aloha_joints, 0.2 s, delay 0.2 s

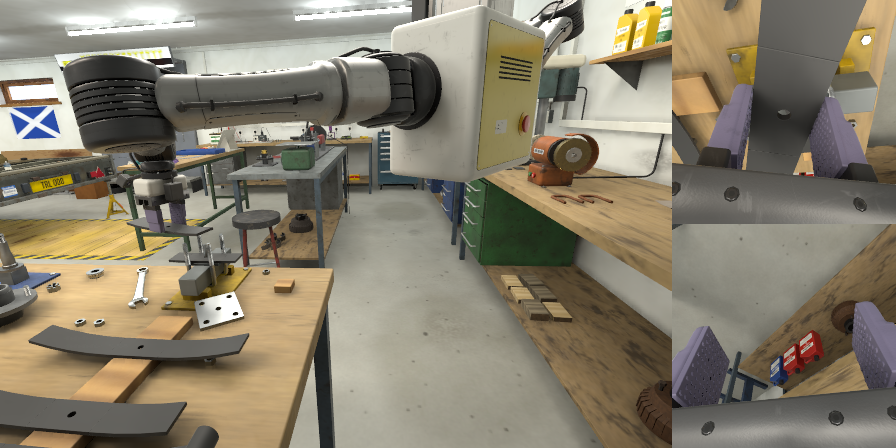R joints 20 125 -22 138 114 -68 31, 274 -416 336, 0 0 -100, 0 -100 0, 94. L joints 81 78 -93 104 84 -81 46, 443 486 168, -1 3 -100, 34 -94 -3, 45. Torso joints 441. Base. Camera -347 710 383, 70 -65 -30, -69 -72 -4
[1.421, 1.369, -1.616, 1.819, 1.471, -1.413, 0.804, 0.48, 0.347, 2.181, -0.376, 2.417, 1.997, -1.180, 0.539, 1.00, 0.441, 0.000, 0.000, 0.000]

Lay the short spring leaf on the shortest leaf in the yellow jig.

[1.386, 1.408, -1.610, 2.049, 1.425, -1.424, 1.324, 0.37, 0.345, 2.180, -0.374, 2.418, 1.996, -1.179, 0.541, 1.00, 0.441, 0.000, 0.000, 0.000]
